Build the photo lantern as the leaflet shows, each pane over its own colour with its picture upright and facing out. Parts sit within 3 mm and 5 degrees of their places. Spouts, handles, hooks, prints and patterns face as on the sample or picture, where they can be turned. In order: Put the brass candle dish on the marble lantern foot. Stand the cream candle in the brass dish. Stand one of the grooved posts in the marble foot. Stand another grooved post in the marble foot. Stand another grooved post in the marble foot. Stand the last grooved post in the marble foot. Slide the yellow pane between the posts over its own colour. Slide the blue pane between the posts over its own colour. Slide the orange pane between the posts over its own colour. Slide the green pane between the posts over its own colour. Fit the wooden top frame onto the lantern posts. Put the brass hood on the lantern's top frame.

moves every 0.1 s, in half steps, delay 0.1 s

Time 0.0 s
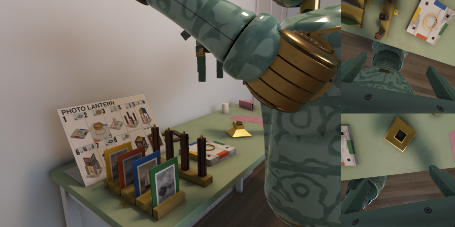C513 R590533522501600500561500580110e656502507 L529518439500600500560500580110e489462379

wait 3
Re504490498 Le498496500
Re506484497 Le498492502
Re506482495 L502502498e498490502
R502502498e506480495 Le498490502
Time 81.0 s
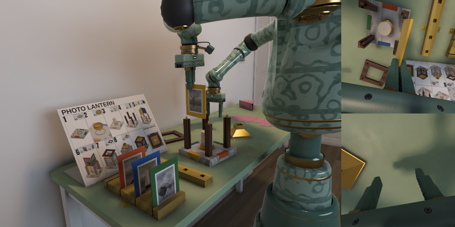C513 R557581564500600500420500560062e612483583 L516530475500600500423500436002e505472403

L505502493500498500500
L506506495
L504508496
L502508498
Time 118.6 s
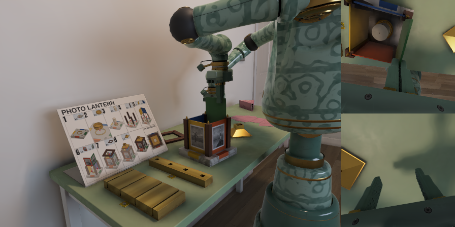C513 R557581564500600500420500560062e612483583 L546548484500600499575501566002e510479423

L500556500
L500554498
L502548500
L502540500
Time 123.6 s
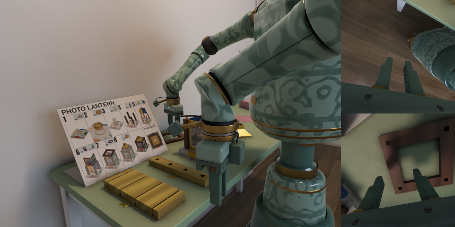C513 R499587525500600500451500587054e550487555 L519570354500600500549500587022e554480303

hold
R503500506500504500500 B500500500
R504500504500506500500
hold
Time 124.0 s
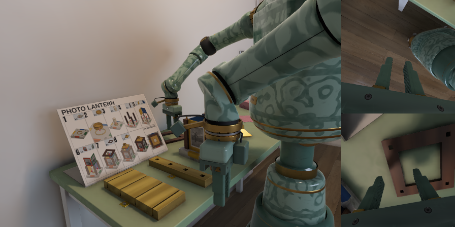C513 R498587525500600500452500588054e547487553 L520570353500600500548500588022e555480301

hold
hold
hold
hold
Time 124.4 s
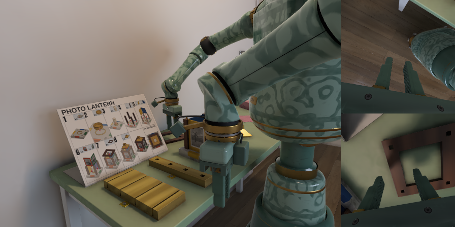C513 R499587525500600500453500588054e547487553 L520570353500600500548500588022e555480301

R504514502
R510532501
R512544501
R510546501
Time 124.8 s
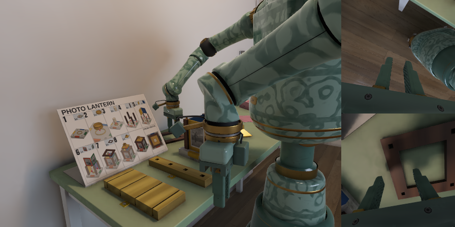C513 R500592525500600500453500588054e547489552 L520570353500600500548500588022e555480301

R506536499
R502522500
R500514498
R500510500
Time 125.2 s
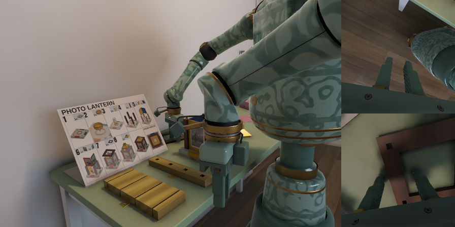C513 R501599525500600500452500588054e547493550 L520570353500600500548500588022e555480301

hold
hold
R500500500498500500460
R500500500498500500460
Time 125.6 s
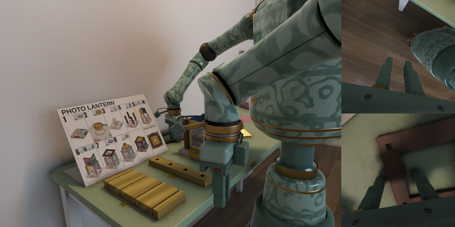C513 R501600525500600500453500588052e546494549 L520570353500600500548500588022e555480301

R502500500500500500464
hold
hold
R500500500
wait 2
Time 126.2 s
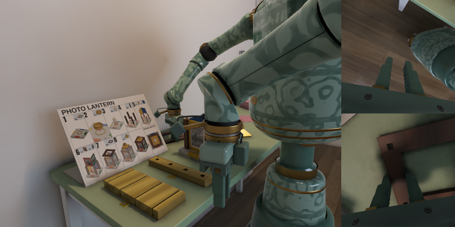C513 R501600525500600500453500588027e546494549 L520570353500600500548500588022e555480301

R500478500
R502452498
R511428491500496500500
R522414479500492500500
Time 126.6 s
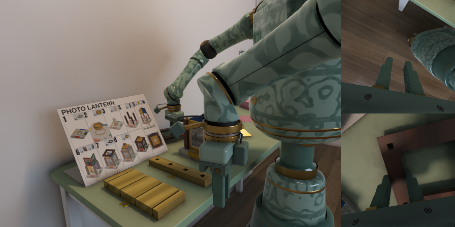C513 R501593525500600500452500588027e548491552 L520570353500600500548500588022e555480301

R534414466500488500500e524452530
R543418457500484500500e521456524
R543422457500484498500
R542428459500486498500
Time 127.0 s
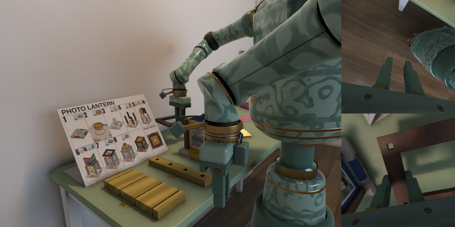C513 R509574517499600500444499583027e553481558 L520570353500600500548500588022e555480301

R533446468500488498500
R522466477500492498500
R511482489
hold
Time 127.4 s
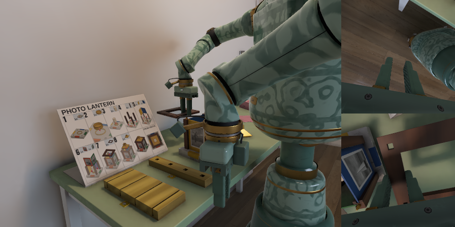C513 R515564511500600500438500578027e556476561 L520570353500600500548500588022e555480301

hold
hold
B498499496
B491496484
B482491467
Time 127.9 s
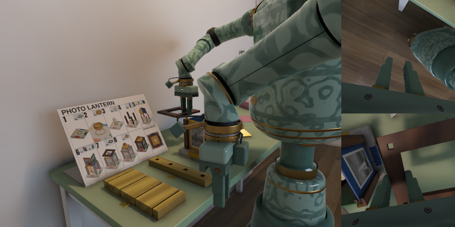C513 R515564512500600500438500579027e557476561 L519570353500600500549500587022e555480301

B474487452
R506498503 B468485442
B465484437
B465484436
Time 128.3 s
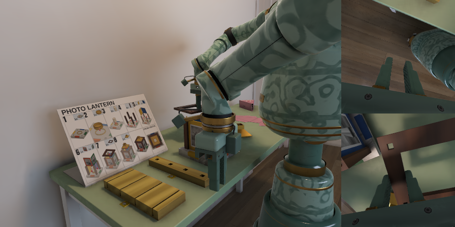C513 R538564527500600500449500586027e586476570 L521570369500600500560500580022e549480312

B468485440
B473487450
B480491464
B489495480
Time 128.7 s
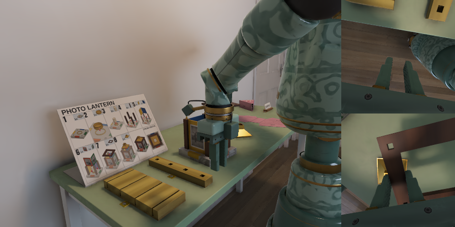C513 R571564541500600499466500594027e626476575 L526570390500600500573500568022e543480329

hold
hold
hold
hold
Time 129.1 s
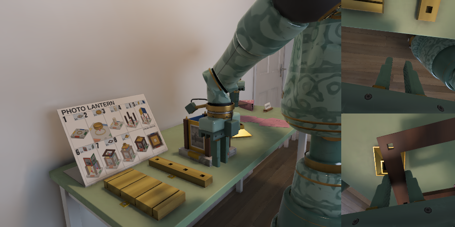C513 R577564543500600500469500595027e633476575 L527570393500600500576500565022e542480332

hold
hold
hold
R490494479500496500500
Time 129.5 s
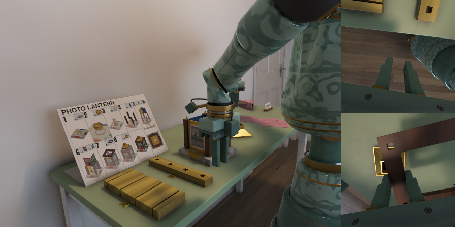C513 R577564543500600500469500595027e633476576 L527570393500600500576500565022e542480332

R479488456500494500500
R466484433500490500500
R458480416500488500500
R455478408500486500500
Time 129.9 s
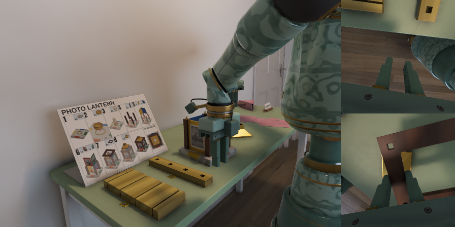C513 R573562534500600499465500594027e625476574 L527570393500600500576500565022e542480332

R455478407500486500500
R455478407500486500500
R453478407500486500500
R453478407500486500500
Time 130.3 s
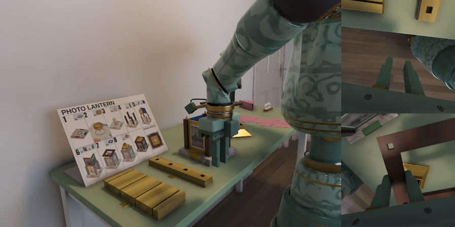C513 R563557514500600500455500589027e605476566 L527570393500600500576500565022e542480332

R455478407500486502500
R455478407498486502500
R453478409498486500500
R453478409500486500500
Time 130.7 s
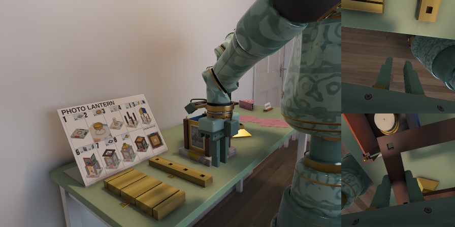C513 R553553493500600500446500584027e587475552 L527570393500600500576500565022e542480332

R455480408500486502500
R460494418500486502500
R466510431500490502500
R480524462498494502500
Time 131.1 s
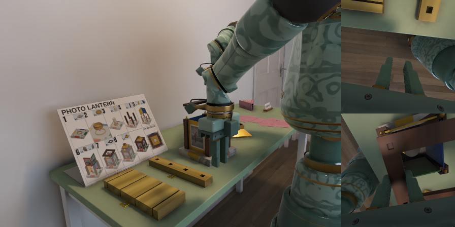C513 R543549473501600501437500578027e574474535 L527570393500600500576500565022e542480332

R495532489
R500522502
hold
R500500502
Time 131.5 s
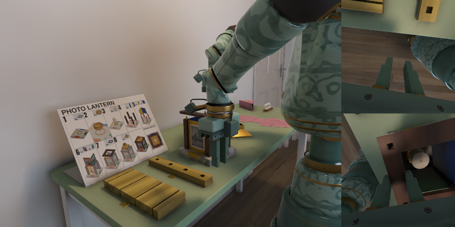C513 R540555468500600500435500576027e573479529 L527570393500600500576500565022e542480332

hold
hold
hold
R502498502
hold
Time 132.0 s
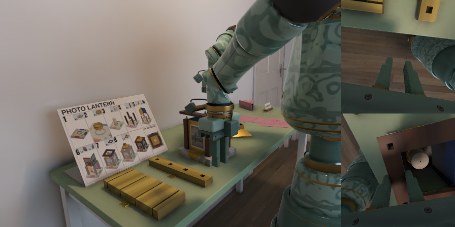C513 R540555468500600500435500576027e573479529 L527570393500600500576500565022e542480332

hold
R502500502
R504500504
R507500505502502500500
R507502505
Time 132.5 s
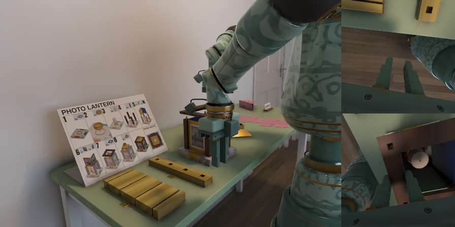C513 R541555468500600500435500576027e573479530 L527570393500600500576500565022e542480332

R506504503
R504508502
R500510502
R500510500
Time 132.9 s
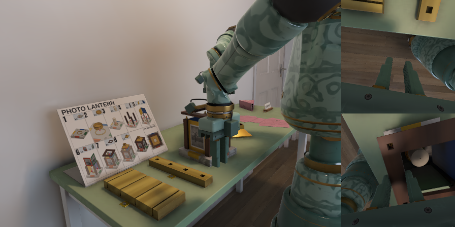C513 R542556469500600500436500576027e573479530 L527570393500600500576500565022e542480332

R502510500
R502510500
R500510500
R500510500
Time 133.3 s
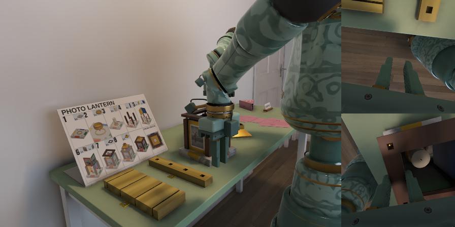C513 R542559469500600501436500576027e573481530 L527570393500600500576500565022e542480332

R500512500
R500512502
R500512502
R500514502
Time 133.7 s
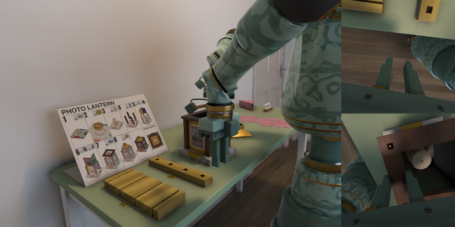C513 R542561469500600500435500576027e573482530 L527570393500600500576500565022e542480332

R500516502
R498522504
R498500504
hold
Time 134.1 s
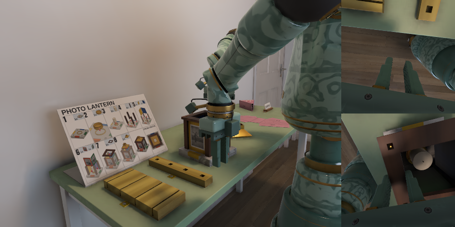C513 R542561469500600500435500576027e573483529 L527570393500600500576500565022e542480332

hold
hold
hold
R500498500500500500500
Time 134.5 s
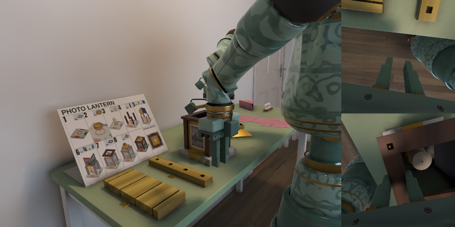C513 R542561469500600500435500576027e574483530 L527570393500600500576500565022e542480332

R500502502
R500508502
R500514502
R500520502
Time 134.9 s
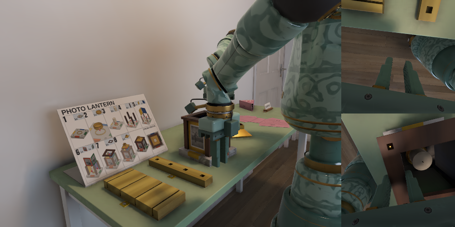C513 R542561469500600500435500576027e574483530 L527570393500600500576500565022e542480332

R500524504
hold
hold
hold
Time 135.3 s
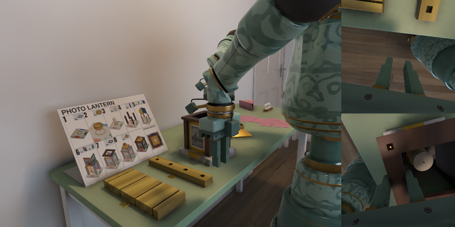C513 R542562469499600500435500576028e574484530 L527570393500600500576500565022e542480332

R501510508
R501504508
R501502508
R501502506502502500515
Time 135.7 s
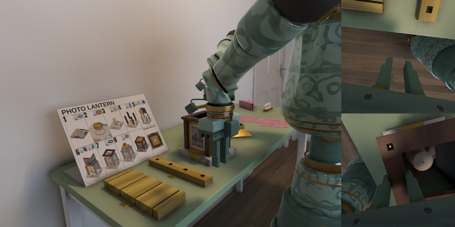C513 R542562469500600500435500576027e574483530 L527570393500600500576500565022e542480332

hold
hold
hold
R500496500500502500511
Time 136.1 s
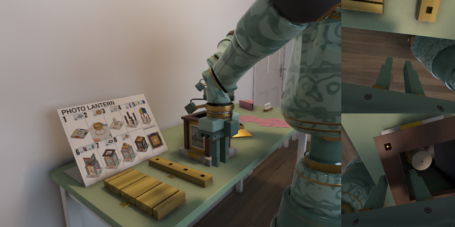C513 R542563470500600500435500576042e574483530 L527570393500600500576500565022e542480332

R500476498
R504458504500506500509
R524466533500514498500
R544482567500520498500
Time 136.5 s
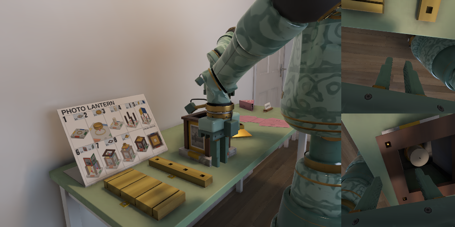C513 R543557471499600500438499579062e574480531 L527570393500600500576500565022e542480332

R554492584500524500500
R556498588500526500500
R556502588500524498500
R556504588500522498500
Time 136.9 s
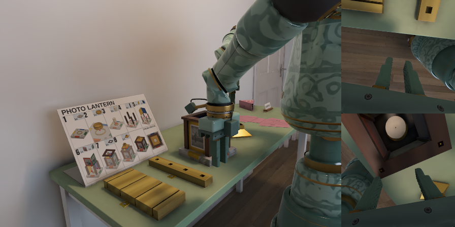C513 R554555489500600500454500589062e583476548 L527570393500600500576500565022e542480332

R559504590500522500500
R559502590500522500500
R556504588502522498500
R554504588502522498500
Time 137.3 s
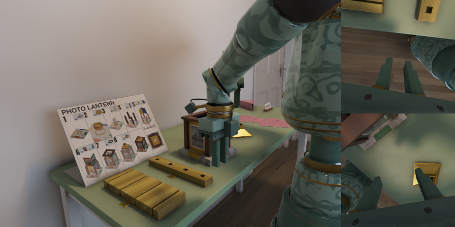C513 R566556509500600499470500595062e601474564 L527570393500600500576500565022e542480332

R556502588502522500500
R556506586500522500500
R549524579500520500500
R540546566502516498500
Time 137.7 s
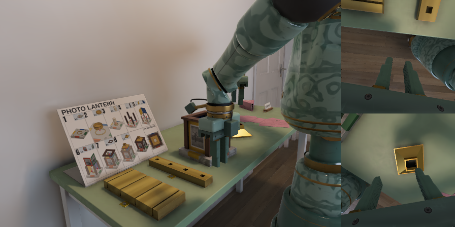C513 R578557528499600499486501599062e624473574 L527570393500600500576500565022e542480332

R524568537502510498500
R508580513
R500566502
R500544498
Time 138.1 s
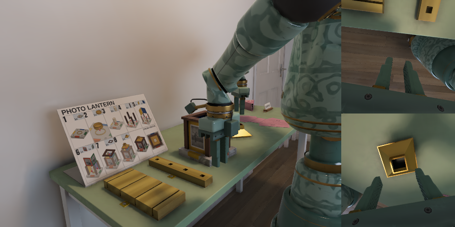C513 R582573536501600500492500600062e631479575 L527570393500600500576500565022e542480332

R500520498
R500504500
R500500500
hold
hold
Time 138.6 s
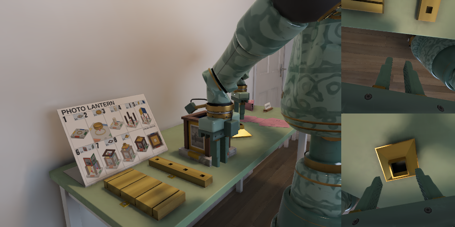C513 R582577536500600500492500600062e629482574 L527570393500600500576500565022e542480332

hold
R500514502
R500532502
R500544502
R500546502
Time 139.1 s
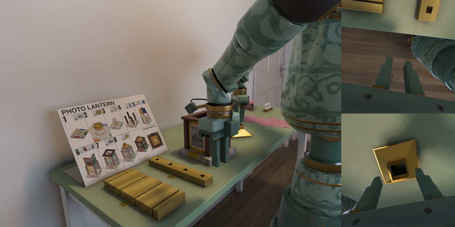C513 R582582536501600500492500600062e628484573 L527570393500600500576500565022e542480332

R500534502
R500522500500500502500
R500514500
R500510500
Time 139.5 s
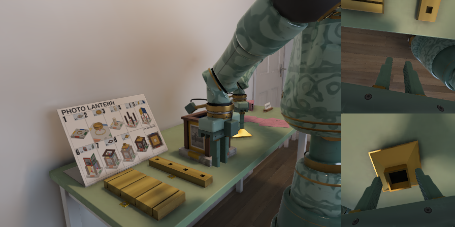C513 R582589536500600500492500600062e626488572 L527570393500600500576500565022e542480332

hold
hold
R500498500500500500460
R500500500500500500460
